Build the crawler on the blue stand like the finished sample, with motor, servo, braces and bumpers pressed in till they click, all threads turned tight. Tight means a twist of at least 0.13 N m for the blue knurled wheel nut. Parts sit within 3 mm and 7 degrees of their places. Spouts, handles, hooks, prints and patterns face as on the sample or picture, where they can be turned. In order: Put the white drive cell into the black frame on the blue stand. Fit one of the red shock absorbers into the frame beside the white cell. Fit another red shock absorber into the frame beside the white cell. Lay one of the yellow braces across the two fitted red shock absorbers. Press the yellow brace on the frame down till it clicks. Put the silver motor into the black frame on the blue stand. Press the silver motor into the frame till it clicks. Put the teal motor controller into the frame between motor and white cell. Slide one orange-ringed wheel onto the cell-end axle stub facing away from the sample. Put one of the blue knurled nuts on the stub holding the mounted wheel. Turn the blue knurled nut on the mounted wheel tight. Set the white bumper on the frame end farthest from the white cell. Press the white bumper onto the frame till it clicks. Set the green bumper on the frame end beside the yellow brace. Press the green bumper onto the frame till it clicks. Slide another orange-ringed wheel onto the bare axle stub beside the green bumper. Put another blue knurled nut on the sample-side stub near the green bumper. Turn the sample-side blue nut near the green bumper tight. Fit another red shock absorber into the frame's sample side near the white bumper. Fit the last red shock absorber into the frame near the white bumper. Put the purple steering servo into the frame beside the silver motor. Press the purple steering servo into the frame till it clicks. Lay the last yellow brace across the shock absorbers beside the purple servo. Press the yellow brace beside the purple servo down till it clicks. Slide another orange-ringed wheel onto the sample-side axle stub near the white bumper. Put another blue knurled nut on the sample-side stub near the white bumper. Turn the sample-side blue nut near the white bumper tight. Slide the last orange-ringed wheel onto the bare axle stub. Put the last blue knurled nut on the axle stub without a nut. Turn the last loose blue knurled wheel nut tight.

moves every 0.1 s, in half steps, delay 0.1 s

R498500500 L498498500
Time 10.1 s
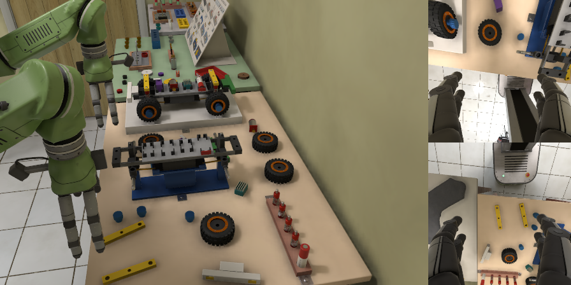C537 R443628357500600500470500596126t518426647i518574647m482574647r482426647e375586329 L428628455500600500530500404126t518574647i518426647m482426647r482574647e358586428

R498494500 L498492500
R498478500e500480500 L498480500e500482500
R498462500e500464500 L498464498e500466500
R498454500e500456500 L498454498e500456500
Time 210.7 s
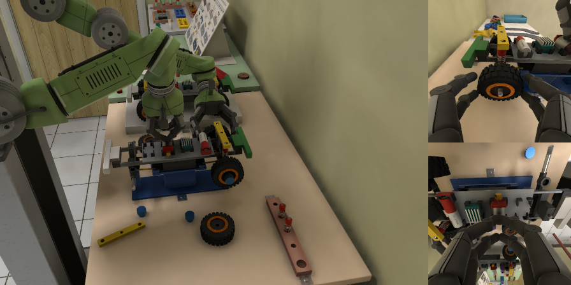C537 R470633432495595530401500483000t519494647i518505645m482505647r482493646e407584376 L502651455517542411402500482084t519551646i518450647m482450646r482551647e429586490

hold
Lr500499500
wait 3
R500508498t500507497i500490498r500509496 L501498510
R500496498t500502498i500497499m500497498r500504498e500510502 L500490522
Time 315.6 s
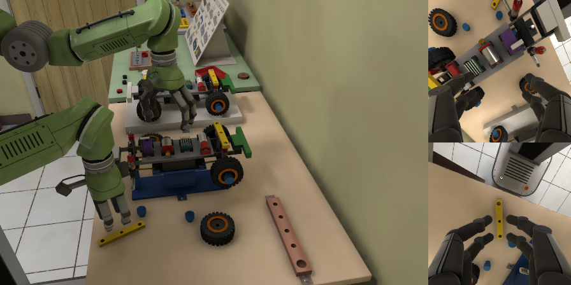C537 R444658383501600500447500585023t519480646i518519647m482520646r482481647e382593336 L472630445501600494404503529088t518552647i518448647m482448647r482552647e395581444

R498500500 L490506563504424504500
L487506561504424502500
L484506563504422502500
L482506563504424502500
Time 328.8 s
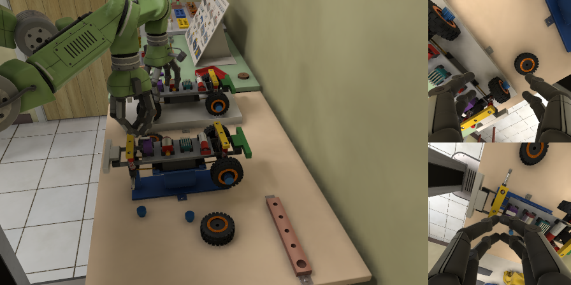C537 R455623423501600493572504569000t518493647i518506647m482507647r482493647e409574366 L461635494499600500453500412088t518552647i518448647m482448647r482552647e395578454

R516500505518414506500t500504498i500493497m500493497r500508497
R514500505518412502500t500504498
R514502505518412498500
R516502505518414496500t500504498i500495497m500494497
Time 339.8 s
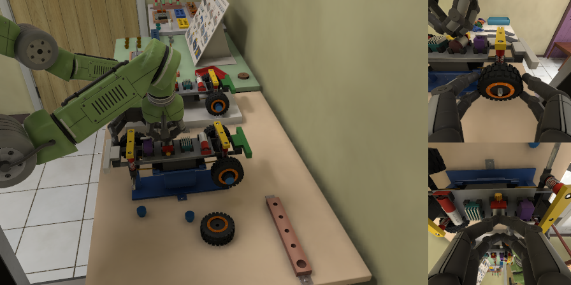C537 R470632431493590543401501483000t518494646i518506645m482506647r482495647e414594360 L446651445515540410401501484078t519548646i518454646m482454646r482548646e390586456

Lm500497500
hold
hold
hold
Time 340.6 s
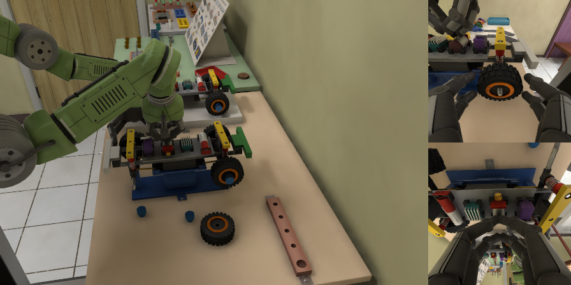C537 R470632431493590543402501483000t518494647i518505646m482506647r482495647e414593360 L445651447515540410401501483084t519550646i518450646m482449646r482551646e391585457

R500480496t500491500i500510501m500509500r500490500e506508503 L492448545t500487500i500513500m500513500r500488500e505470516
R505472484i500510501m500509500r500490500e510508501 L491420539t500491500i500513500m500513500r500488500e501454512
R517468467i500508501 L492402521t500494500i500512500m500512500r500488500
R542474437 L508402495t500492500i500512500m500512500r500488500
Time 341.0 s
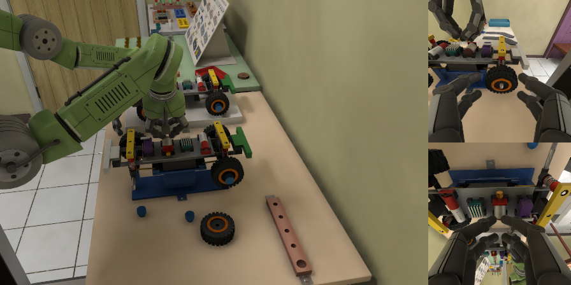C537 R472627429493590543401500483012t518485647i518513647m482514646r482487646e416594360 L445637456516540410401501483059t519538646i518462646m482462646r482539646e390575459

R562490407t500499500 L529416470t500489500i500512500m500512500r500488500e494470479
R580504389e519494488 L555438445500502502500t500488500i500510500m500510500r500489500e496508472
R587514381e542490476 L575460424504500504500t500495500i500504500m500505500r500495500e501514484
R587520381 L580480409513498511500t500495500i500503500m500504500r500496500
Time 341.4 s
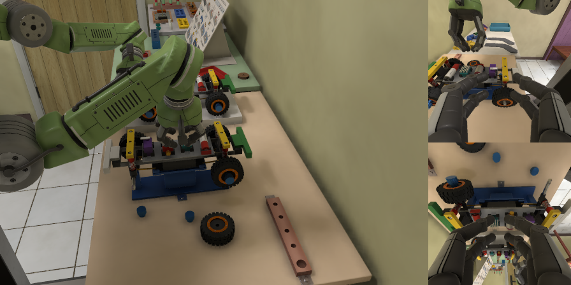C537 R486626410493590543402500483016t518484647i518516647m482516647r482484646e423592355 L453622449515542410401500484035t519526646i518475646m482475646r482526646e390573454

R587522381 L575490404526496520500t500493498i500511497m500511497r500489497
R585524381 L559494403538494527500t500498500i500501500m500501500r500498500
R581522383 L543494403547492532500t500491497i500513496m500513496r500487496
R574520394 L525496402551488535500t500502501i500496501m500496501r500504501
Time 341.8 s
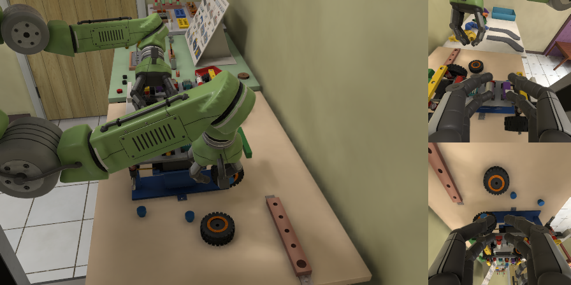C537 R504631385492589544402500482016t518484647i518516647m482516647r482484646e436589349 L467620429508562422403487480024t519521646i518481645m482481645r482519645e391572448

R562516409 L513494403551488533500i500496501m500496501r500504501
R546512436 L500496404552486531500
R527506462 L492500407554486529500
R511502485 L490512413552484527500
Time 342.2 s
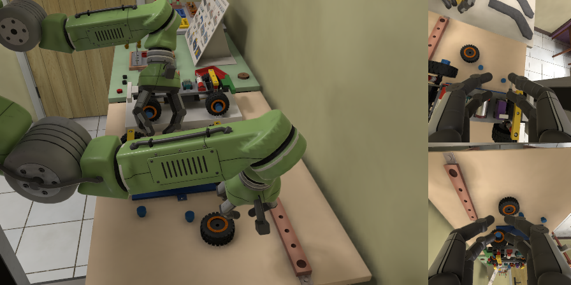C537 R516634367492589544402500482016t518484647i518516647m482516647r482484646e445584343 L469621410495587452410475464028t519522646i518478646m482478646r482522646e396568441

L489526419552484525500
L490544433550484524500
L493562447550484522500
L497578464553484519500
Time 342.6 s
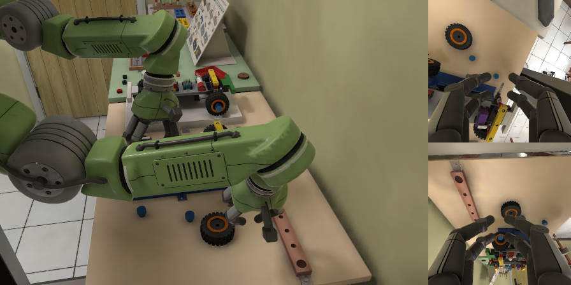C537 R517635366493590543402500483016t518484647i518516647m482516647r482484646e445584343 L467628395480597487420476444029t519522646i518477646m482477646r482523646e409564429

L498586480555484517500
L497594494553484515500
L492598501545486510500
L485590511532492507500
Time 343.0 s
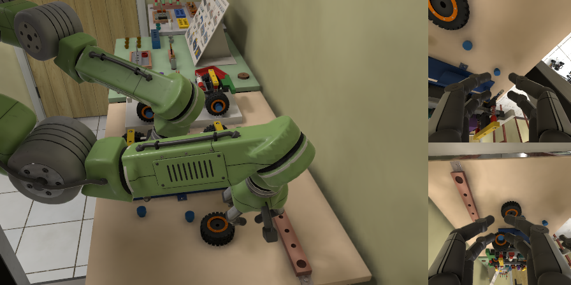C537 R518635366493590543402500483016t518484647i518516647m482516647r482484646e445585343 L466647392467592523430492429029t519523646i518477646m482477646r482523646e425565414

L478572520518496502500
L478548520508498499500
L482526517502498498500
L489510509
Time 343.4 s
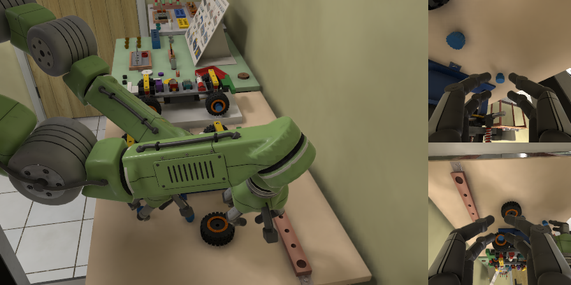C537 R518635366493590543402500483016t518484647i518516647m482516647r482484646e445585343 L462661395464587534432500427029t519523646i518477646m482477646r482523646e427569411

hold
L498500502
hold
hold
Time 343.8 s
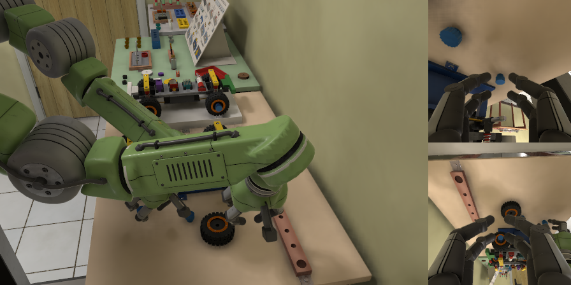C537 R518635366493590543402500483016t518484647i518516647m482516647r482484647e445584343 L462662396464587533432500426029t519523646i518477646m482477646r482523646e427570412

hold
hold
hold
hold
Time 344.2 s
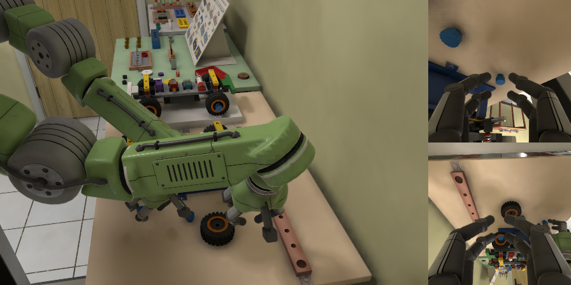C537 R517635366493590543402500483016t518484647i518516647m482516647r482484646e445585343 L462662396464587533432500426029t519523646i518477646m482477646r482523646e427570412

R498498504 L496496502
R497498506 L494496503
hold
L496498502
hold
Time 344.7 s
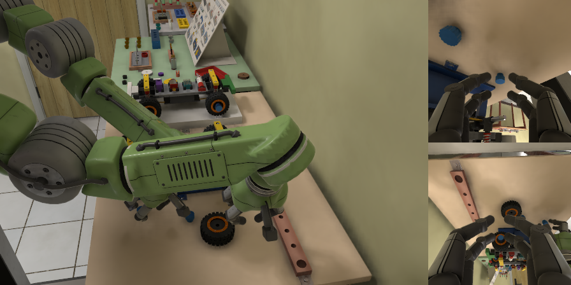C537 R517635367493590543402500483016t518484647i518516647m482516647r482484647e445585343 L461661396464587533432500426029t519523646i518477646m482477646r482523646e426570412

hold
L496500504
L491504507
L483508515e480522516
R496498502 L472514524e466536525
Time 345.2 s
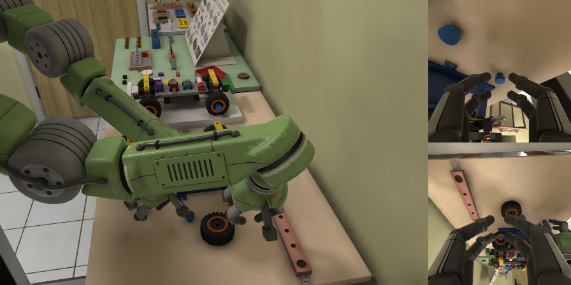C537 R518635367493590543402500483016t518484647i518516647m482516647r482484646e445585343 L460662397464587533432500426029t519523646i518477646m482477646r482523646e424572413

L467518527e461538529
L467518527e466530525
L474516524500502500500e474520520
L482510517e485512513
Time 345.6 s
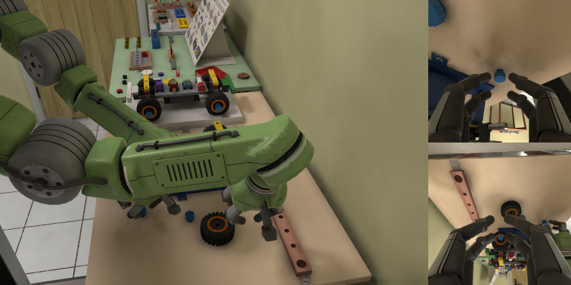C537 R517635367493590543402500483016t518484647i518516647m482516647r482484646e445585343 L454666402464587533432500427029t519523646i518477646m482477646r482523646e416579419

L489506509t500494500i500505500m500505500r500495500
L496504504t500490500i500510500m500511500r500490500
Lt500497499i500504499m500504499r500496499
Lt500492497i500513496m500513496r500487496
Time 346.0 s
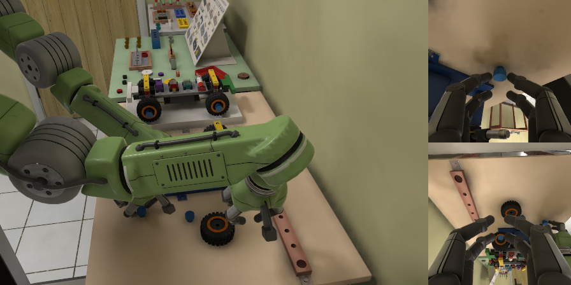C537 R517635367493590543402500483016t518484647i518516647m482516647r482484646e445585343 L453667403465587533432500427019t519517647i518482646m482483646r482517646e415579419

Lt500487494i500521491m500518492r500481492
Lt500483493i500523490m500521490r500479490
Lt500483493i500522490m500515493r500485493
Lt500483493i500523490
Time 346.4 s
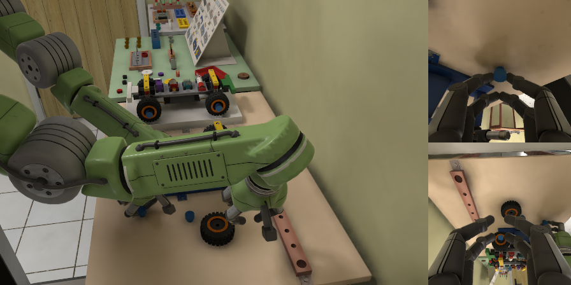C537 R517635367493590543402500483016t518484647i518516647m482516647r482484646e445585343 L453667403464587533432500427016t519516646i518484645m482494642r482505642e415579419

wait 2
L505492494
Re502496500 L516482483e517496489
L531466471498500500500e530486481
L544446462496500500500e538470473
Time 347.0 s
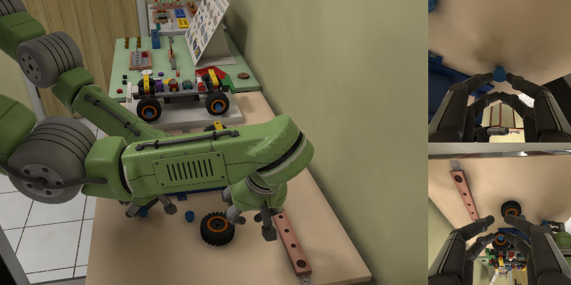C537 R517635367493590543402500483016t518484647i518516647m482516647r482484647e445584343 L455665401464587533432500427016t519516646i518484646m482494642r482506642e418578417

L546418458492502497500e530462481
L541398463486504497500e514462495
Re502496500 L526390482478506494500e490462517
R493496505t500503500i500497500m500497500r500503500 L512394505472506494500
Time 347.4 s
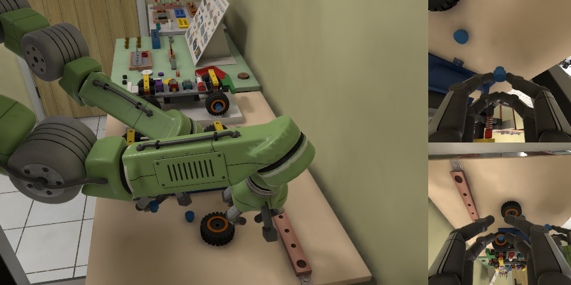C537 R518635367492590543402500483016t518484647i518516647m482516647r482484647e445584343 L465647392467591527430495429016t519516646i518484646m482494642r482506642e421570416

R489496515t500505500i500495500m500495500r500505500 L509410535469508491500
R483494529t500505500i500495500 L519426558467510491500
R471492552496500500500t500505500i500495500m500495500r500505500 L529448581463512489500
R459490575494500499500t500505500i500495500m500495500r500505500 L538466596461512487500
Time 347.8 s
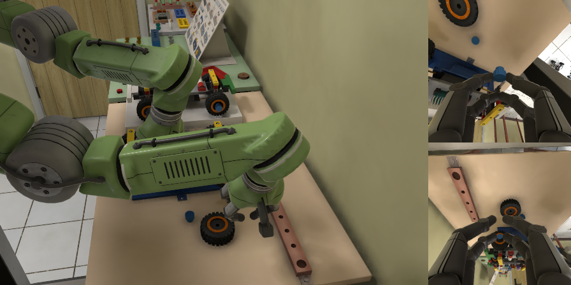C537 R514634373493590542402500483006t518489647i518511647m482511647r482489647e442586346 L470628402476597503424483437016t519516646i518484646m482494642r482506642e413568429

R447488598490500497500t500505500i500495500m500495500r500505500 L539484604459512484500e482530565
R440486615486500497500t500505500i500495500m500495500r500505500 L537494608457514482500
R435484623482500496500t500504499i500494498m500494498r500505498 L524500613460514480500
R433482623482500496500t500514493i500479489m500480490r500520490 L510498613460512480500
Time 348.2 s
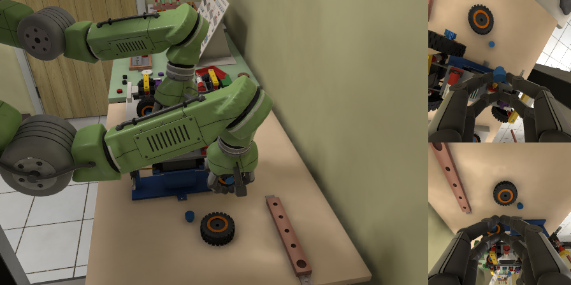C537 R504632392495594535401501483000t518494647i518507647m482507647r482493647e433589356 L478626421486596477417476450016t519516646i518484646m482494642r482506642e409573442

R433486621482500498500t500518490i500474485m500474485r500526485 L484500609462512479500
R433488621482500498500t500511495i500484493m500485493r500516493 L463502601462512477500
R435492619484500497500t500503499i500495498m500496498r500504498 L438502589462512477500e447520531
R438498611488498499500t500502498i500496498 L419502577462512477500e442518521
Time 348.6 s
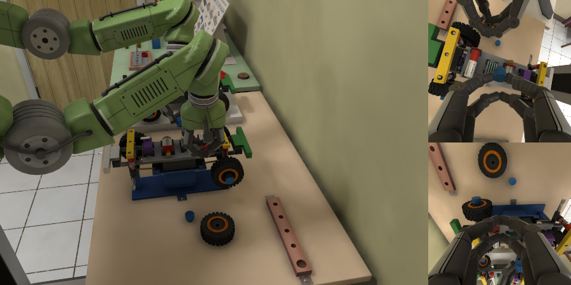C537 R491629418497598521401501483000t518495646i518506647m482505646r482495646e428588368 L474626443498587451409477464016t519516646i518484646m482494642r482506642e400577451

R452504584494498499500t500502498m500496498r500504498 L406506566462512475500
R469508552498500500500m500496498r500504498 L403510558464510475500
R486512523i500496498 L403524550466508475500
R493510507t500503499r500504498e502502504 L410538544468508477500e484486519
